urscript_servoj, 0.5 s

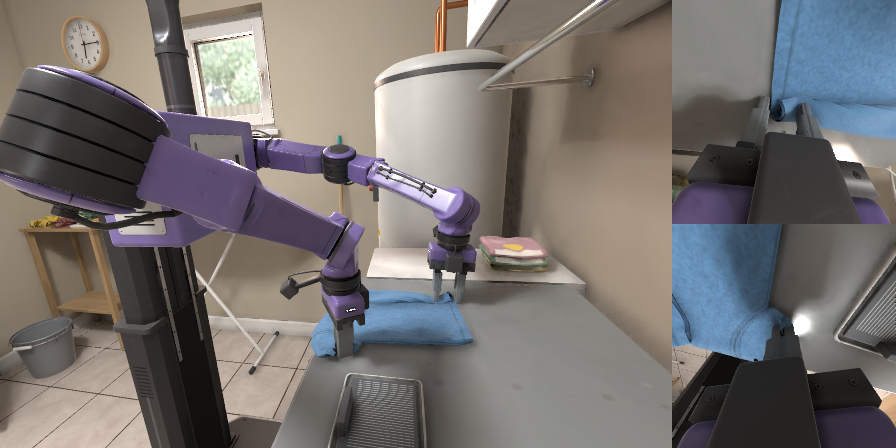R joints 97 45 56 114 -75 -71 59, 416 -159 864, -2 4 -100, 49 -87 -5, 3. L joints 82 -2 67 32 -46 -89 -29, 621 53 866, -7 0 -100, -100 -4 7, 37. Torso joints 805. Base. Camera 525 -628 1222, -22 94 -25, 98 21 -6
servoj([1.6973, 0.7815, 0.9835, 1.9942, -1.3165, -1.2363, 1.0265]) # right
rq_move(246) # right
servoj([1.4381, -0.0429, 1.1695, 0.5614, -0.8031, -1.5549, -0.4986]) # left
rq_move(154) # left
set_torso([0.805])
set_base([0.000, 0.000, 0.0000])

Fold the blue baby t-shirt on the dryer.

servoj([1.6920, 0.7767, 0.9824, 1.9863, -1.3141, -1.2354, 1.0223]) # right
rq_move(253) # right
servoj([1.4391, -0.0302, 1.1643, 0.5882, -0.8061, -1.5433, -0.4915]) # left
rq_move(206) # left
set_base([0.000, 0.000, -0.0001])
